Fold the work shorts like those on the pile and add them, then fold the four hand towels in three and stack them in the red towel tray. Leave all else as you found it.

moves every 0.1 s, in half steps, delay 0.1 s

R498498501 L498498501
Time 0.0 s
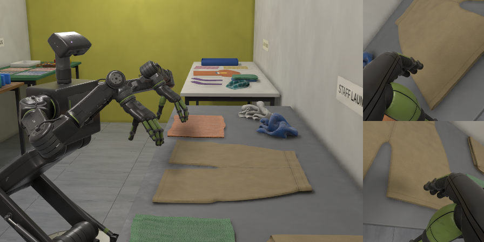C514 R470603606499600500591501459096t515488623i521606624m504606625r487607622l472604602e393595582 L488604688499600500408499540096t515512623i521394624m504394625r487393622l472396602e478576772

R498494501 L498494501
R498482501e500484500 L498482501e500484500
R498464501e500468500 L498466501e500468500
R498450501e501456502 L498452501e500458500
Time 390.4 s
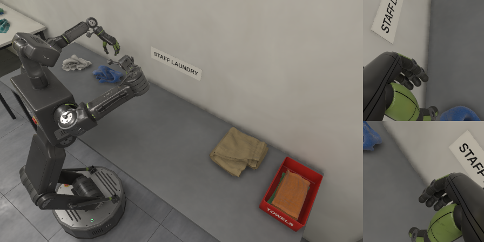C548 R433746556500600500515500599044t515517624i521576625m504577625r487577621l472578609e457677462 L387746622500600500401500515043t515482624i521424626m504424625r487424622l472422609e308718583

B490555503
B490554503
B491552502
B492550502
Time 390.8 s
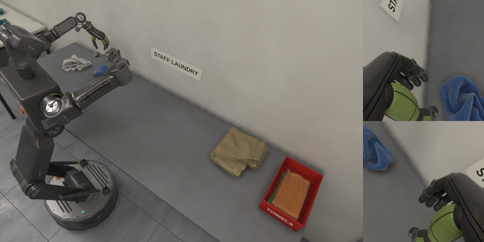C548 R412746570500600500515500599044t515517624i521576625m504577625r487577621l472578609e437677477 L366746637500600500401500515043t515482624i521424626m504424625r487424622l472422609e287718597

B492547503
B492545503
B492543502
B493540502
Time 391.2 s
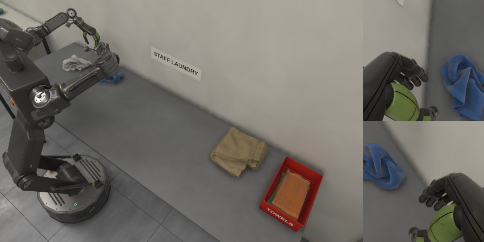C548 R395746583500600500514500599044t515517624i521576625m504577625r487577621l472578609e420677489 L348746649500600500401500514043t515482624i521424626m504424625r487424622l472422609e270718609

B493537502
B494534502
B494531501
B495527501
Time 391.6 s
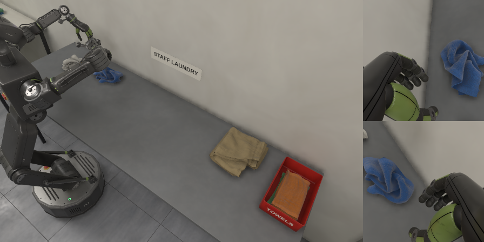C548 R382746592500600500513500599044t515517624i521576625m504577625r487577621l472578609e408677499 L334746658500600500401500513043t515482624i521424626m504424625r487424622l472422609e257718617

B496524501
B497521501
B497517501
B497513501
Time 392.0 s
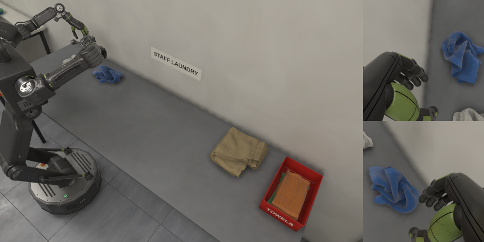C548 R374746598500600500513500599044t515517624i521576625m504577625r487577621l472578609e400677504 L326746663500600500401500513043t515482624i521424626m504424625r487424622l472422609e249718623

B498510501
B499506500
hold
hold
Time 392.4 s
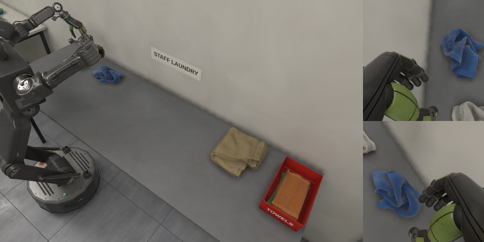C548 R371746600500600500513500599044t515517624i521576625m504577625r487577621l472578609e398677506 L323746665500600500401500513043t515482624i521424626m504424625r487424622l472422609e246718624

hold
hold
hold
hold
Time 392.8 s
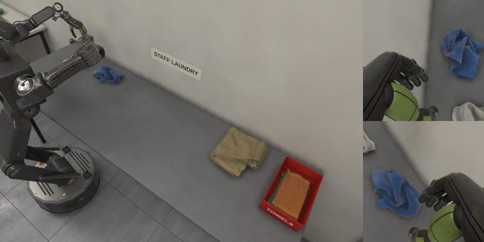C548 R371746599500600500513500599044t515517624i521576625m504577625r487577621l472578609e398677506 L324746665500600500401500513043t515482624i521424626m504424625r487424622l472422609e246718624

hold
hold
hold
R494504506503502499500
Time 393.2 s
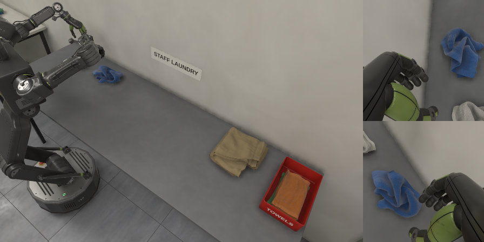C548 R371746599500600500513500599044t515517624i521576625m504577625r487577621l472578609e398677506 L324746665500600500401500513043t515482624i521424626m504424625r487424622l472422609e246718624

R486510518507504498500
R480518527509508497500
R478524535512510496500
R474532542515512494500
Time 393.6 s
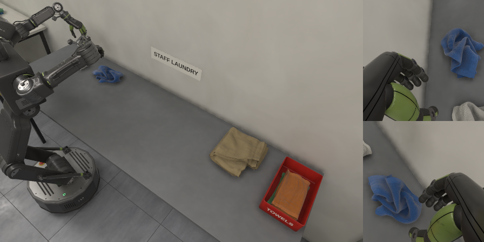C548 R368750606502600506518493598044t515517624i521576625m504577625r487577621l472578609e394679513 L324746665500600500401500513043t515482624i521424626m504424625r487424622l472422609e246718624

R471542549519514494500
R469552555521516492500
R469560557523518493500e462566563
R471566556525520494500e458582562
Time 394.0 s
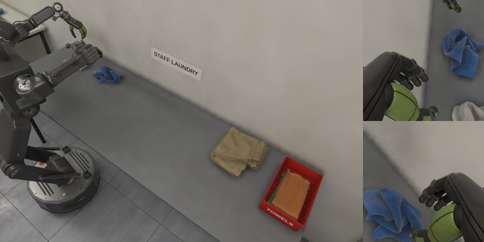C548 R361762619509597521529478593044t515517624i521576625m504577625r487577621l472578609e388690525 L324746665500600500401500513043t515482624i521424626m504424625r487424622l472422609e246718624

R476566553526520492500e465608548
R482566547524518491500e465626537 Le504498501
R489562539523518493500e462622525
R495552528521516492500e461606517
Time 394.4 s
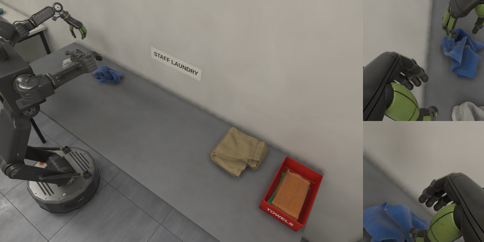C548 R357776631518592535539460583044t515517624i521576625m504577625r487577621l472578609e380714533 L324746665500600500401500513043t515482624i521424626m504424625r487424622l472422609e246718624

R496546520517514493500e461588508
R498538514512510496500e465574505
R499526510509508497500e470556501
R501514503507504498500
